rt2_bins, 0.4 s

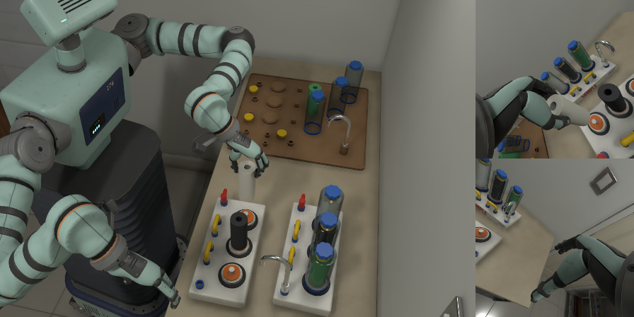R 470 -406 1127, 0 0 -100, 100 0 0, 81, tips 13 -10 103, 18 89 104, 3 90 105. L 510 -27 1067, -1 1 -100, -98 -18 1, 36, tips 13 -14 105, 18 -62 105, 3 -62 105. Base. Camera 764 -700 1906, -26 62 -74, 93 38 0

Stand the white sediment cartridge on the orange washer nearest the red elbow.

0 128 128 128 128 128 128 0 128 128 128 128 128 128 128 128 128 128 127 75 128 128 128 188 128 128 128 128 128 128 128 128 128 128 128 128
